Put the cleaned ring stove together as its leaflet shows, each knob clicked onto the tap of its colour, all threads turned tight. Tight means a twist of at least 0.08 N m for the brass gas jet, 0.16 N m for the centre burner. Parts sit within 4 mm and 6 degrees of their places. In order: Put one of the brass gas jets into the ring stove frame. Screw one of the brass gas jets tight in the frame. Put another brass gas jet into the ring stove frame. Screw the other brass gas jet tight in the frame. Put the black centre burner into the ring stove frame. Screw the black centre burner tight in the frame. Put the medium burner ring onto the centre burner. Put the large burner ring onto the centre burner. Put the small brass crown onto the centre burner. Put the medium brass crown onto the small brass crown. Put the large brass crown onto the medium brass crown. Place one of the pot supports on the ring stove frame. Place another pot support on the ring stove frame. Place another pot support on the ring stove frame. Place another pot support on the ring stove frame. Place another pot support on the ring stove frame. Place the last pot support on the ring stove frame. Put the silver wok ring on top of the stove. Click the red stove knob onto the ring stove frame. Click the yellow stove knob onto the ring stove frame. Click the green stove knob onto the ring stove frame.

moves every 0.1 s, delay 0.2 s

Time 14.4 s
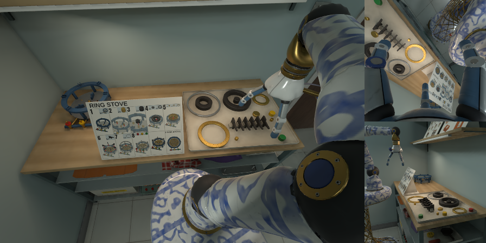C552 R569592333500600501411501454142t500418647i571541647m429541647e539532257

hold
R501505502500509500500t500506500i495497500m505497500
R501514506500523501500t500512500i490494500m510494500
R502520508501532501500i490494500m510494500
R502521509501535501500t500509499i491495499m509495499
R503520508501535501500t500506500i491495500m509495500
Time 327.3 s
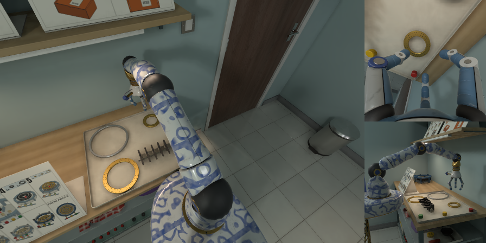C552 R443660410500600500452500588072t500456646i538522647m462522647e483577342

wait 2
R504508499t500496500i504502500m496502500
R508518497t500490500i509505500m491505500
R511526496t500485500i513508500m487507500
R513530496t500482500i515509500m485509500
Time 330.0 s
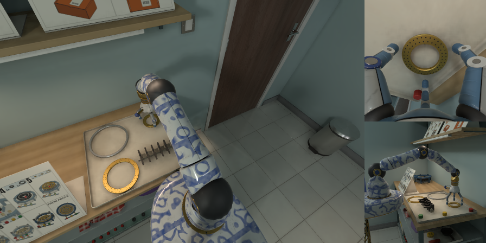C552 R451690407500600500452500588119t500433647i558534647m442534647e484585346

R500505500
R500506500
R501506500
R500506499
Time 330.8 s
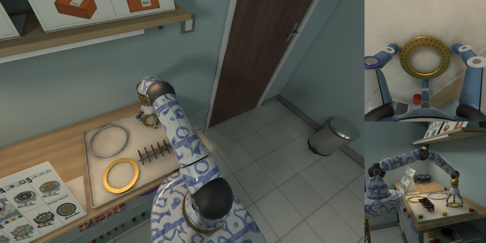C552 R451693407500600500452499588119t500433647i558534647m441534647e484587347

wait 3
Rt500505500i499499500m501499500
Rt500508500i497498500m504497500
Rt500507500
Rt500501500i497498500m504498500
Rt500496500i496498500m504498500
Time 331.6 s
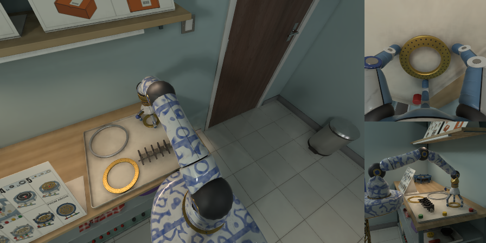C552 R451693407500600500452500588113t500438647i557533647m443533647e484587347

Ri496498500m504497500
Ri496498500m504497500
Ri496498500m505497500
Ri501500500m505497500
Rt500504500i497498500m503498500
Rt500508501i491495501m509495501
Rt500513500i484491500m515492500
Rt500514500i480489499m520489499
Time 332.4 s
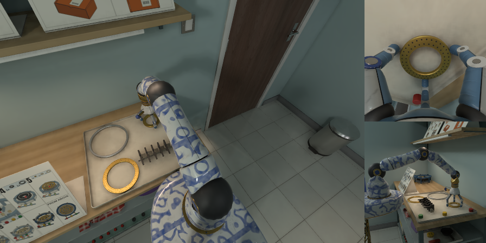C552 R451693407500600500452500588108t500436647i554531647m448530646e484587347

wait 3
Ri481489500
hold
hold
R495493499
R490485498
R484477498
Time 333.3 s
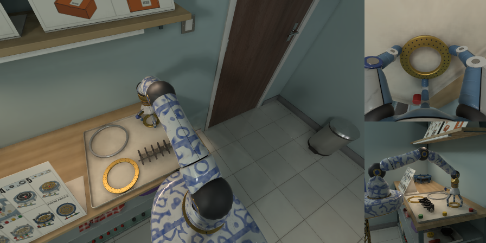C552 R451693407500600500452500588104t500439647i552530647m449529646e484587346

R480471498
R476465498
R474462497
R473463496
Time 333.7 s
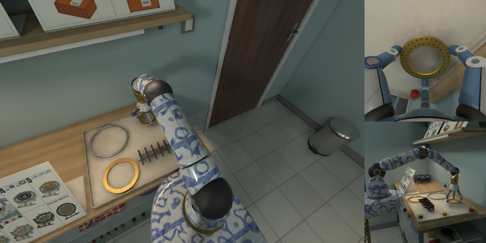C552 R444683406500600500452500588104t500439647i552530647m449528646e481583343

R475466497
R479471497
R483475498t500513500i481490499m519491499
R487481498
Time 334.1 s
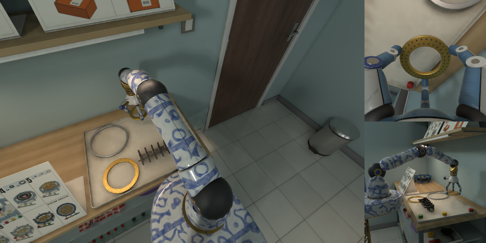C552 R433669405500600500452500588104t500439647i552530647m449528646e477582340

R491487499
R495493500
hold
hold
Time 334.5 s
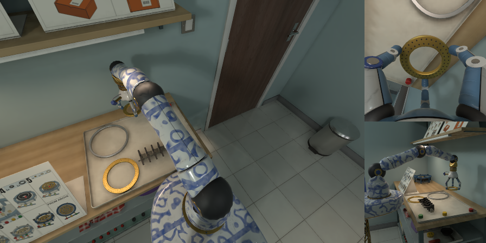C552 R428662404500600500452500588104t500439647i552530647m449529646e475583340

hold
hold
R500498500 B500503500
B500506500
B500510500
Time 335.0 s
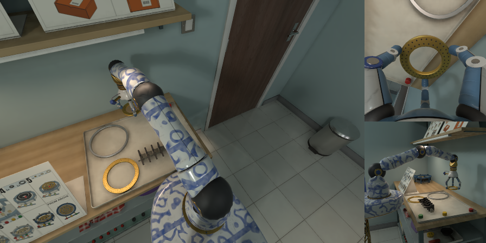C552 R428662404500600500452500588104t500439647i552530647m449529646e475583340

B500513500
B500517500
B500520500
B500523500
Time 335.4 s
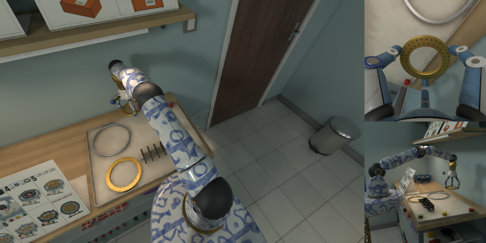C552 R428661404500600500452500588104t500439647i552530647m449529646e475583340

B500526500
B500529500
B500533501
B500536501
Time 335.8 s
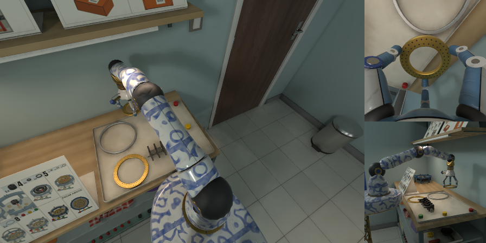C552 R428661404500600500452500588104t500439647i552530647m449529646e475583340

B500538500
B501541500
B501544500
B500546501
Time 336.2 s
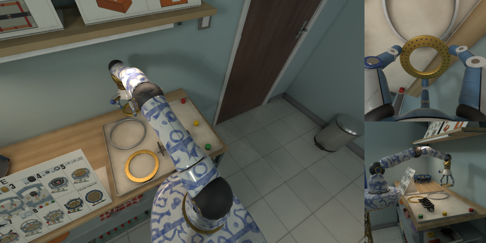C552 R428661404500600500452500588104t500439647i552530647m449529646e475584340

R500499499 B500548501
Ri481491499m520492499 B500550500
B500552500
B500554500
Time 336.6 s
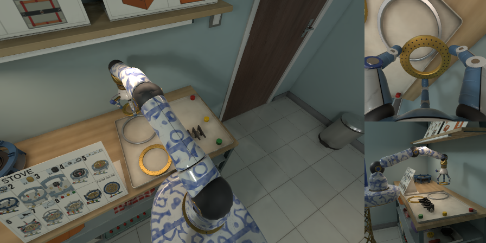C552 R428661404500600500452500588104t500439647i552530647m449529646e475583340

B500556501
B500558500
B501558500
B501560500
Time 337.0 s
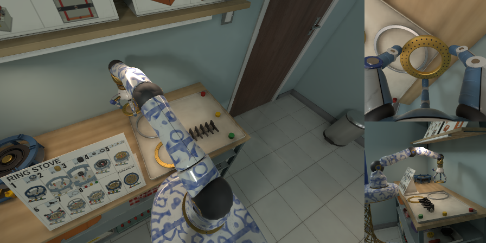C552 R428662404500600500452500588104t500440647i553530647m450529646e476583340

B500560501
B500561501
B500561501
B500562500
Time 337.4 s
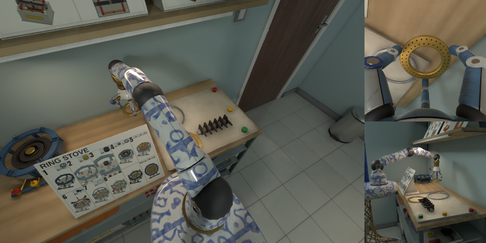C552 R428661404500600500452500588104t500440647i553530647m450529646e475583340

B500562500
B501562500
B500562501
B500561501
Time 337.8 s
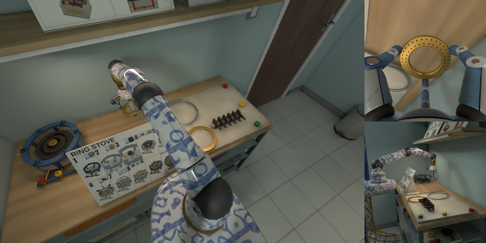C552 R428661404500600500452500588104t500440647i553530647m450529646e475583340

B500561500
B501560500
B500559501
B500558501
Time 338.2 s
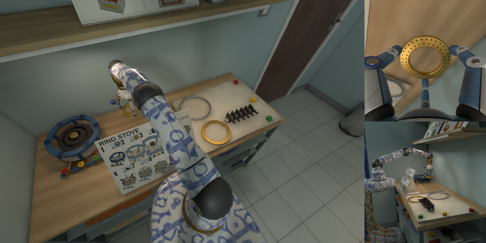C552 R428662404500600500452500588104t500440647i553530647m450529646e476583340

B500557500
B501555500
B500554500
B500551501
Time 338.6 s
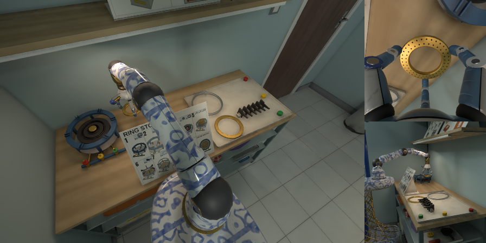C552 R428662404500600500452500588104t500440647i553530647m450529646e475583340

B500549501
B500547500
Ri480491499m519491499 B500545500
B500542500
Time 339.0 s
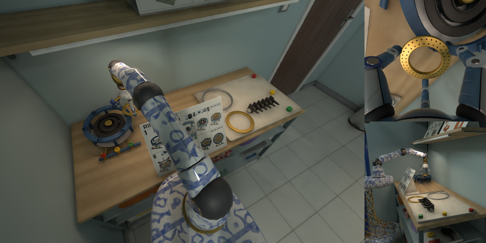C552 R428662404500600500452500588104t500440647i553530647m450529646e476583340

B500539501
B500537500
B501534500
B501531500
